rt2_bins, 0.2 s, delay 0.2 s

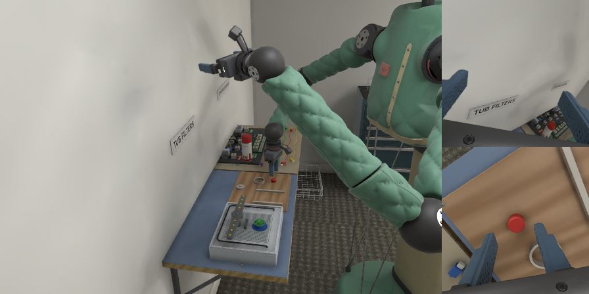R 483 -342 58, 0 1 -100, 65 76 0, 45. L 781 114 698, 38 -92 -7, -91 -39 13, 110. Camera 935 1117 884, -12 -90 -41, -98 17 -7

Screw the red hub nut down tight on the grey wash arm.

0 129 129 116 128 128 128 151 128 128 128 128 128 128 0
